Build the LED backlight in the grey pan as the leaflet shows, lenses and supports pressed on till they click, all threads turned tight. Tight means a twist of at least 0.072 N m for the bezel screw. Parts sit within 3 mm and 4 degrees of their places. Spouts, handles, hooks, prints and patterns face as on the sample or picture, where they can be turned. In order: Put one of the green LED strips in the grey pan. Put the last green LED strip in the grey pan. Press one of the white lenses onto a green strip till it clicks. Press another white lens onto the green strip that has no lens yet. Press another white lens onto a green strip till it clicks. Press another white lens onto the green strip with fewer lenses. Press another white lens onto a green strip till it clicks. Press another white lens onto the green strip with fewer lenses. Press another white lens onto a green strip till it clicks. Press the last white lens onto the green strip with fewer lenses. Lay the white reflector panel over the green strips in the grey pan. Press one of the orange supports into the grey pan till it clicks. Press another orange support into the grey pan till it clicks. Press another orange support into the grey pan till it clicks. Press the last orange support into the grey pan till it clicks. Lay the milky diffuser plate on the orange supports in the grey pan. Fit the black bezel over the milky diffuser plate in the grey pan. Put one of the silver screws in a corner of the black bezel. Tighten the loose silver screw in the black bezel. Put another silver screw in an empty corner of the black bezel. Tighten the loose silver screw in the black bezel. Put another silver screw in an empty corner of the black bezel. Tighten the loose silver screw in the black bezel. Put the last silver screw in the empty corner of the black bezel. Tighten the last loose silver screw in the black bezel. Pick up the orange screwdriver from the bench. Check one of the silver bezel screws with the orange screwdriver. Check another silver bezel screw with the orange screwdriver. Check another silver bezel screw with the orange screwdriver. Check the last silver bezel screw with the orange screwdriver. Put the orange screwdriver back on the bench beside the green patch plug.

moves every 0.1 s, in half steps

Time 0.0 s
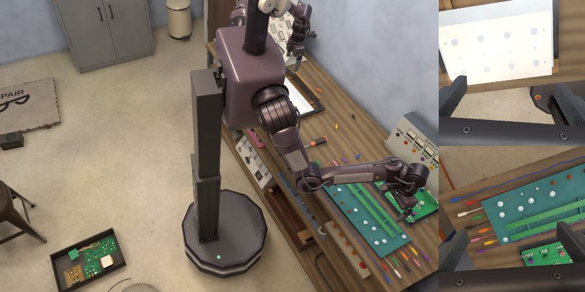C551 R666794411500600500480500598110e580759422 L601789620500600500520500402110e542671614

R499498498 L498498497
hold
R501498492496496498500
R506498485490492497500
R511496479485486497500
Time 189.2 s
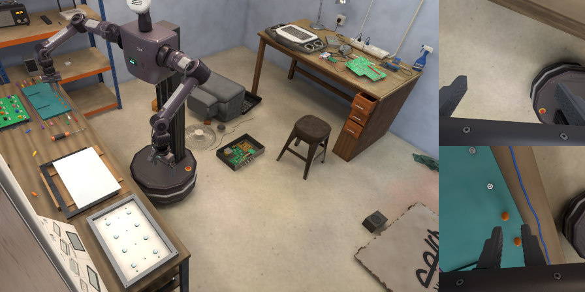C543 R239816687501600500593499538022e294710721 L447799512500600500418500557110e485682556

R490514502499508503500
hold
hold
hold
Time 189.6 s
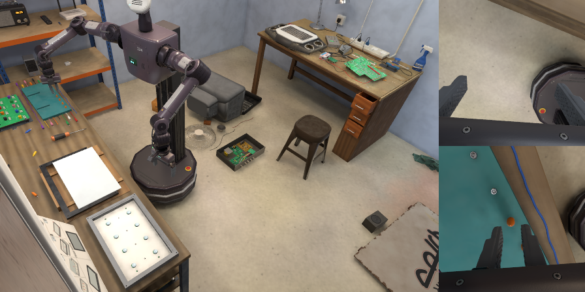C543 R238818687500600500594500535022e294712720 L447799512500600500418500557110e485682556

R498510501
R498522501
R500528500
R501526502502500499500
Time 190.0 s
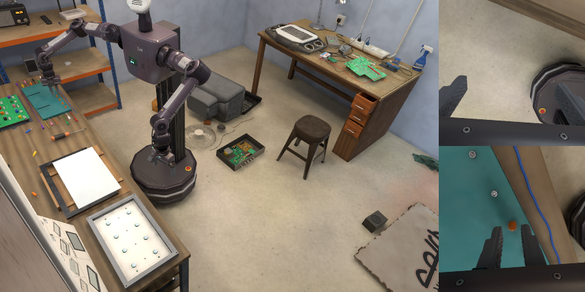C543 R237821687500600500594500535022e294715719 L447799512500600500418500557110e485682556

R501522502
R503516501
R503508501
hold
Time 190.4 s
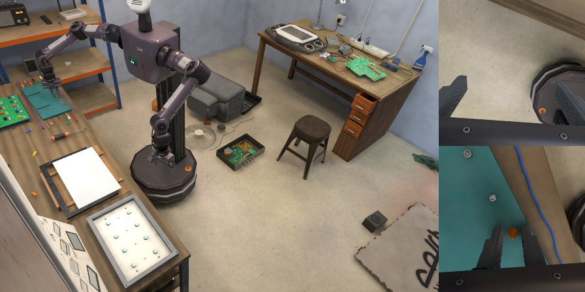C543 R237826688500600500594499535022e293718717 L447799512500600500418500557110e485682556

hold
R503498501498500501478
hold
hold
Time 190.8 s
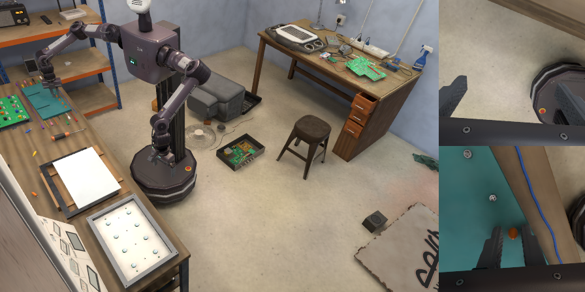C543 R237826688500600500594500535022e293718717 L447799512500600500418500557110e485682556

hold
hold
hold
R503496501
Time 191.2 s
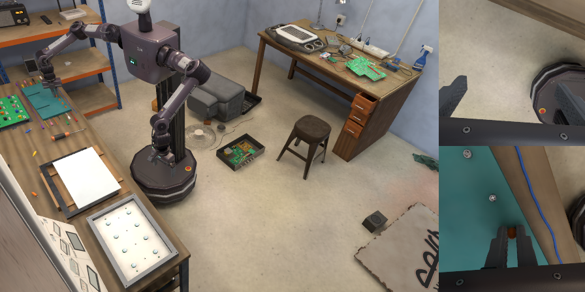C543 R237826688500600500594500535010e293718717 L447799512500600500418500557110e485682556

R503484501
R503468501
R504452500
R506446504500496500500
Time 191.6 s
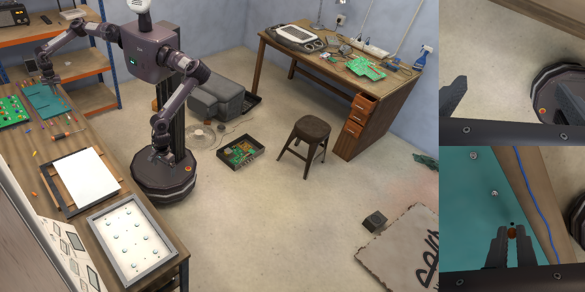C543 R237818688500600500594500535010e294714719 L447799512500600500418500557110e485682556

R512462508500484500500
R515484511500476500500
R515496509500478500500
R509498507500484500500
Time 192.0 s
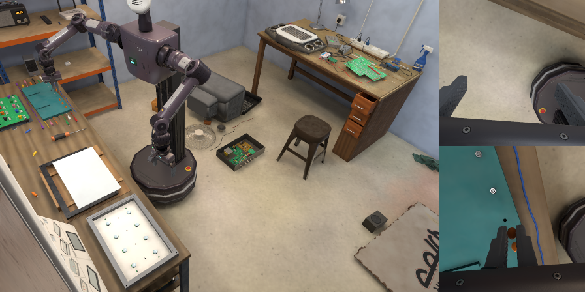C543 R240815689500600500587500549010e295708722 L447799512500600500418500557110e485682556

R507498506
R503498503
hold
hold
hold
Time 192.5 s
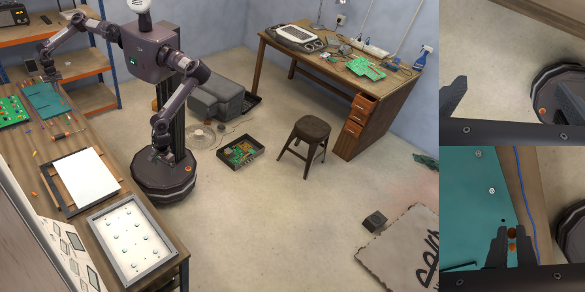C543 R240815690500600500586500550010e295708723 L447799512500600500418500557110e485682556

B502503505
B505509513
B509515522
B513521531
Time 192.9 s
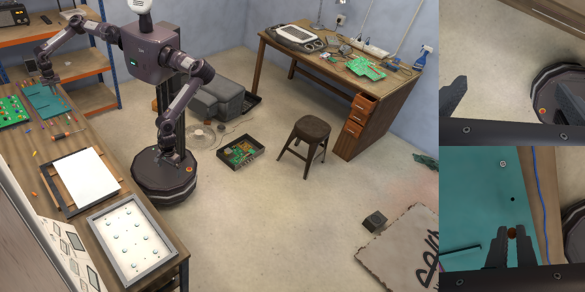C543 R241815677500600500584500554010e295708715 L456799509500600500415500553110e491682555

B516527540
B519533547
B522537554
B524542561
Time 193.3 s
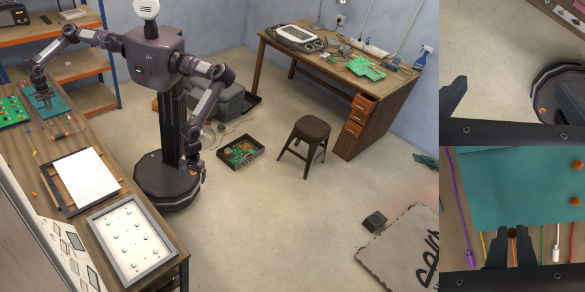C543 R249815634500600500575500567010e296707683 L488799501500600500408500539110e513682552

B525546567
B527549571
B528551574
B529553577
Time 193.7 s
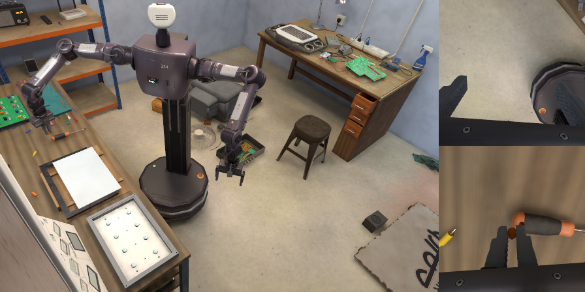C543 R273815576500600500558500581010e308707635 L535799499500600500402500518110e547682555

B529555579
B530556581
B530555580
B529553578
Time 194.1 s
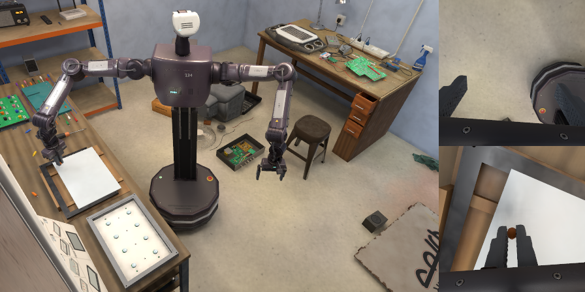C543 R313815520500600500536500593010e332707586 L587800509500600500400500493110e584682567

B528552575
B527550572
B526546568
B524542563
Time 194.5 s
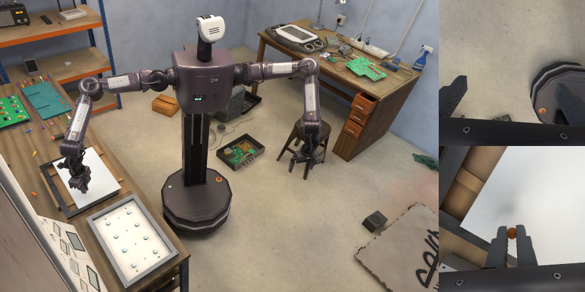C543 R360815480500600500515500599010e365707547 L629800529500600500404500472110e614682585

B522538556
B519534549
B516528541
B513522533
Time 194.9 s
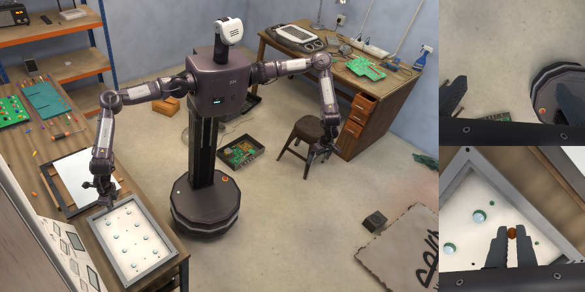C543 R395815459500600500501500600010e392707525 L654800546499600500409500458110e633682601

B510516524
B506510515
B503504506
hold
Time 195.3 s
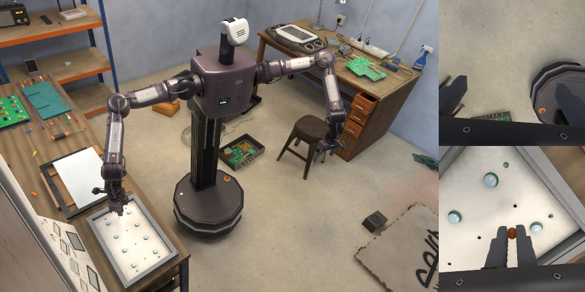C543 R404815455500600500497500600010e401707519 L660800552500600500411500455110e638682607

hold
hold
hold
hold
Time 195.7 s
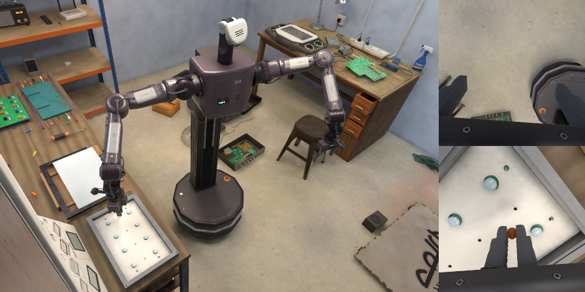C543 R404815455500600500497500600010e401708519 L659799551500600500411500455110e638682606

hold
hold
hold
R486500508500502500500
R476504514500504500500
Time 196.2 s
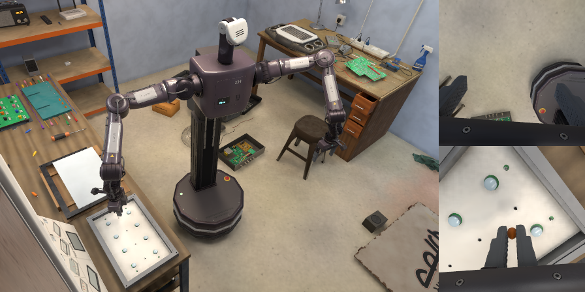C543 R403815455500600500498500600010e401707519 L659799551500600500411500455110e638682606

R479512513
R490518506498502501500
R497514503
hold
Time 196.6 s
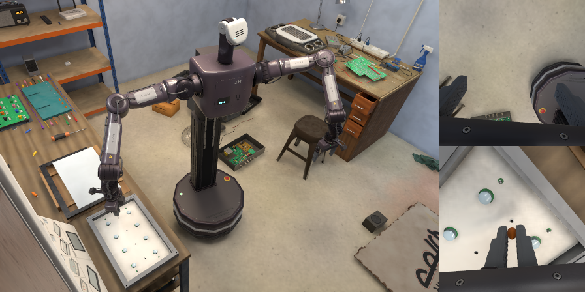C543 R400818456500600500499500600010e401708519 L659799551500600500411500455110e638682606

hold
hold
hold
R501512502
R501526502
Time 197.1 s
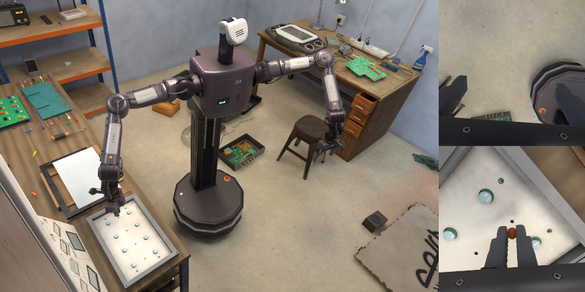C543 R400820456500600500499500600010e401708519 L659799551500600500411500455110e638682606

R502526504
R499518503
R499514503500500500500
R501512502
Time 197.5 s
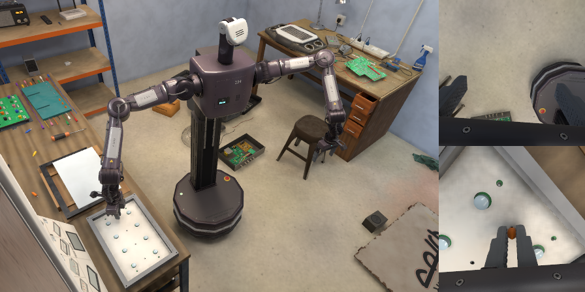C543 R400825456500600500499500600010e402712518 L659799551500600500411500455110e638682606

R502512504
R499510503
R501510502
R501514502
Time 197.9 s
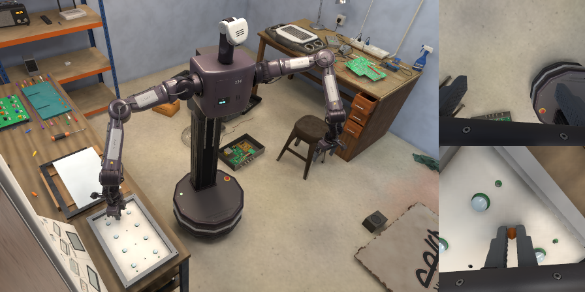C543 R400826456500600500500500600011e403713517 L659799552500600500411500455110e638682606

R501520502
R501524502
hold
hold
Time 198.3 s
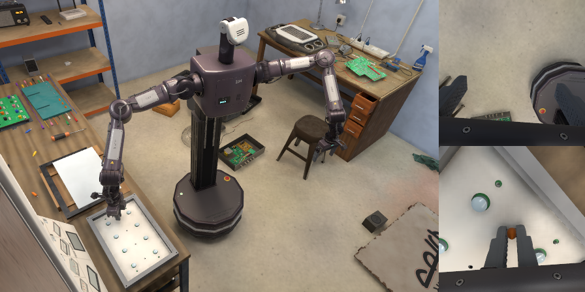C543 R400827456499600499500501600011e403714517 L660800552500600500411500455110e638682606

hold
R502510504
R502500504502500499511
R502498504
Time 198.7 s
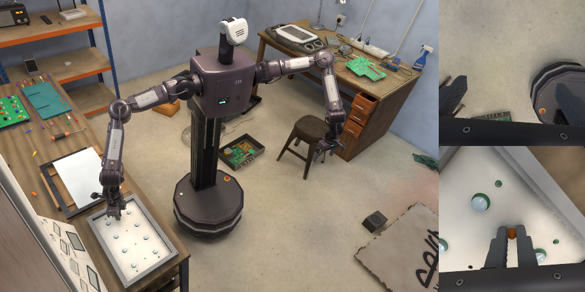C543 R400827456499600500500500600011e403714517 L660800551500600500411500455110e638682606

hold
hold
hold
hold
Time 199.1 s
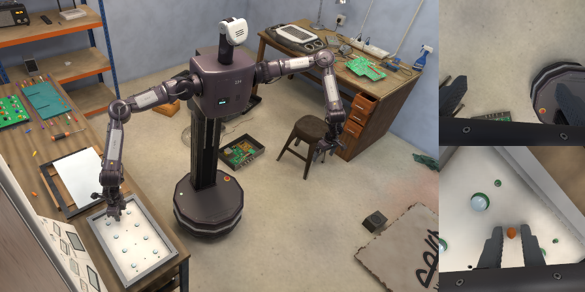C543 R400827456500600500500500600022e403714517 L659799551500600500411500455110e638682606

R499496503
R499482503
R501466502
R506458498497506499500
